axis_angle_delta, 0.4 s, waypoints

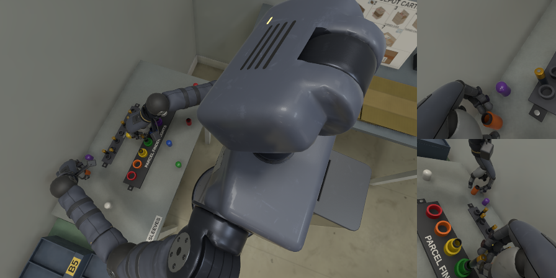R 470 -7 973, 0 2 -100, 82 57 1, 3, tips 15 37 124, 24 58 126, 6 53 124, -10 42 56, -22 41 51. L 639 229 896, 0 0 -100, -94 34 0, 35, tips 15 -21 124, 24 -72 125, 6 -72 125, -10 -40 66, -22 -39 59. Base. Camera 96 153 1777, 14 -31 -94, -90 -44 0

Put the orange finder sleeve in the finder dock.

right position: 0.1 -0.2 -1.0; rotation: 0.97 -0.24 0.00 3.8; gripper: 0.0; thumb: 0.1 1.3 -0.4; index: -0.2 -0.8 -0.3; middle: 0.0 -0.5 -0.2; ring: 0.0 0.0 0.0; little: 0.1 -0.1 0.1
left position: 0.0 0.0 0.0; rotation: 0.30 0.95 0.04 0.3; gripper: 3.5; thumb: 0.0 0.0 0.0; index: 0.0 0.0 0.0; middle: 0.0 0.0 0.0; ring: 0.0 0.0 0.0; little: 0.0 0.0 0.0
base: 0.0 0.0 0.0
